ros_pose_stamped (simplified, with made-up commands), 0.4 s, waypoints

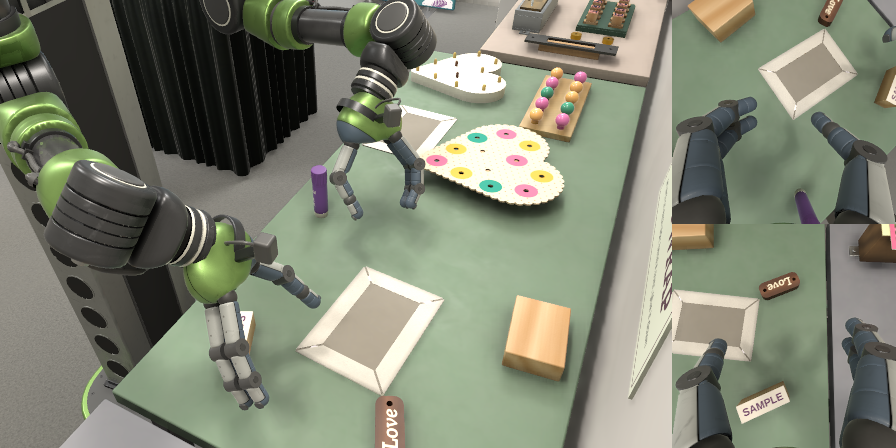R 464 -325 110, 57 -7 -82, -1 -100 7, 126, tips 0 -74 145, 12 74 146, -12 73 146. L 494 -60 112, 33 -45 -83, -77 -64 3, 60, tips 0 39 146, 12 -37 146, -12 -38 147. Base. Camera 673 -654 601, -30 70 -65, 93 36 -3
right_pose: {position: {x: 0.4643, y: -0.3247, z: 0.1097}, orientation: {x: 0.954, y: 0.006, z: 0.297, w: 0.036}}
right_gripper: {position: 0.1261}
right_thumb: {thumb_x: 0.0000, thumb_y: -0.0744, thumb_z: 0.1453}
right_index: {index_x: 0.0115, index_y: 0.0736, index_z: 0.1464}
right_middle: {middle_x: -0.0115, middle_y: 0.0732, middle_z: 0.1464}
left_pose: {position: {x: 0.4935, y: -0.0601, z: 0.1125}, orientation: {x: 0.869, y: -0.401, z: 0.256, w: 0.138}}
left_gripper: {position: 0.0598}
left_thumb: {thumb_x: 0.0000, thumb_y: 0.0394, thumb_z: 0.1457}
left_index: {index_x: 0.0115, index_y: -0.0374, index_z: 0.1464}
left_middle: {middle_x: -0.0115, middle_y: -0.0376, middle_z: 0.1466}
base: {forward: 0.0000, left: 0.0000, turn_left: 0.000}

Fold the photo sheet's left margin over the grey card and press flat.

finished: true
